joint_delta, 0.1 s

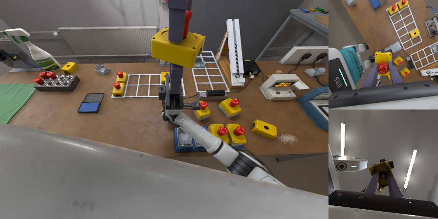R joints 32 1 -64 83 -151 -83 -141, 366 37 429, 1 0 100, 98 22 -1, 31. L joints 149 13 -113 82 148 -95 144, 367 38 460, -2 -1 -100, 99 -10 -1, 35. Torso joints 369. Base. Head 13 57. Camera 138 15 545, 53 12 -84, 22 -98 0

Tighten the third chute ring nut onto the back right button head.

R499500500502500501499490 L500500500500500500499490
